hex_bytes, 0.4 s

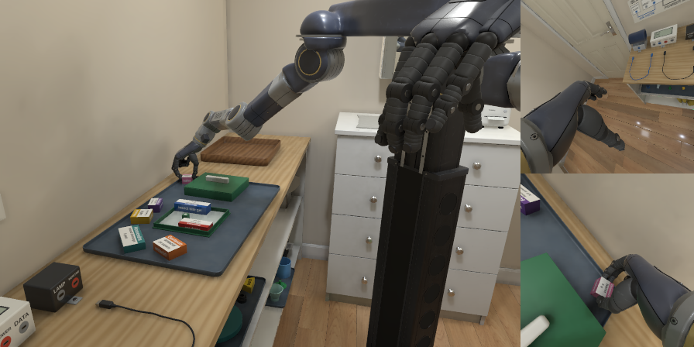R -285 508 1406, 0 100 0, -100 0 -6, 33, tips 15 20 124, 24 68 125, 6 69 125, -10 40 66, -21 39 59. L 168 81 364, 0 100 0, 88 0 47, 96, tips 15 12 123, 21 -106 124, 4 -106 125, -13 -107 122, -28 -104 102. Base. Camera 542, 0 33 94, 100 0 0

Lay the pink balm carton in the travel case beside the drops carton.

8407EF6B680380181CD157FE8237F27FF7E78048007E18048017FF7DD80280D7EE800800800800800800000800800800800800800800800800800800800800800800800800800
